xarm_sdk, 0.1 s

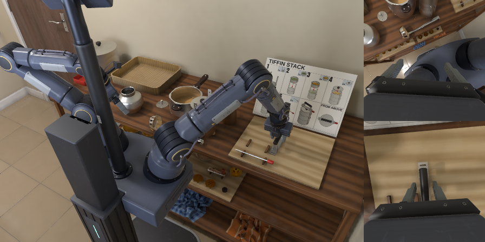R 526 -454 56, 32 -3 -95, -1 -100 3, 42. L 145 105 324, 32 -19 -93, -51 -86 0, 110. Base. Camera -536 -653 1012, 64 44 -63, 52 -85 -7
right.set_servo_cartesian([526.2, -454.3, 55.8, 178.4, -18.9, -0.1])
right.set_gripper_position(327)
left.set_servo_cartesian([145.1, 105.2, 323.8, 179.9, -22.1, -30.4])
left.set_gripper_position(849)
base.move(0.0, 0.0, 0.0)

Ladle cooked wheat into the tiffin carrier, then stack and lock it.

right.set_servo_cartesian([525.9, -454.7, 55.6, 178.4, -18.9, -0.1])
right.set_gripper_position(17)
left.set_servo_cartesian([145.4, 105.2, 323.7, 179.8, -22.1, -30.4])
base.move(0.1, 0.0, 0.0)
